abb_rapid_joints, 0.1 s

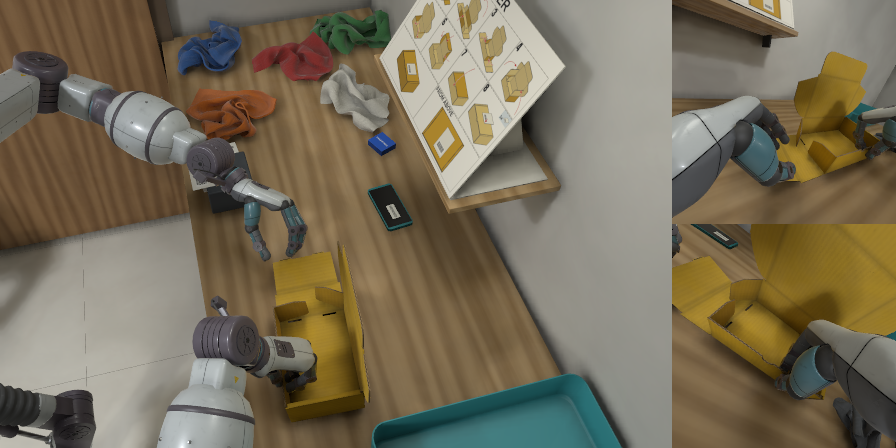R joints 66 44 -55 127 32 -93 63, 601 -120 47, -12 0 -99, 99 -1 -12, 0, tips 24 48 153, 28 66 153, 6 64 153. L joints 60 66 -54 114 92 -19 20, 650 161 88, -2 -74 -67, -95 22 -21, 34, tips 21 -31 153, 30 -86 155, 6 -85 154. Torso joints 443. Base. Camera 549 -699 1239, 16 61 -78, 96 -26 0
T_ROB_R: MoveAbsJ [66.3,44.3,-54.8,126.6,32.1,-92.9,62.9], vmax, fine, tool0;
T_ROB_R: g_MoveTo 0.0;
T_ROB_R: Set_thumb [23.7,48.2,152.8];
T_ROB_R: Set_index [27.8,66.0,153.3];
T_ROB_R: Set_middle [6.0,64.4,152.7];
T_ROB_L: MoveAbsJ [60.2,65.9,-54.3,114.0,92.2,-19.0,20.5], vmax, fine, tool0;
T_ROB_L: g_MoveTo 34.3;
T_ROB_L: Set_thumb [21.5,-30.7,153.1];
T_ROB_L: Set_index [30.2,-85.7,154.7];
T_ROB_L: Set_middle [5.8,-85.1,154.3];
Set_torso [443.5];
Set_base [0.0,0.0,0.0];

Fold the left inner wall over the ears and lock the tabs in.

T_ROB_R: MoveAbsJ [65.8,44.2,-55.1,125.9,32.2,-92.5,62.8], vmax, fine, tool0;
T_ROB_R: Set_thumb [25.8,80.5,138.1];
T_ROB_R: Set_index [29.0,47.7,145.4];
T_ROB_R: Set_middle [6.7,55.5,148.8];
T_ROB_L: MoveAbsJ [62.2,65.7,-53.9,113.3,92.5,-21.7,21.9], vmax, fine, tool0;
T_ROB_L: g_MoveTo 33.9;
T_ROB_L: Set_thumb [21.6,-30.9,153.1];
T_ROB_L: Set_index [29.6,-86.1,155.0];
T_ROB_L: Set_middle [5.7,-85.9,154.2];
Set_base [0.0,0.1,0.0];
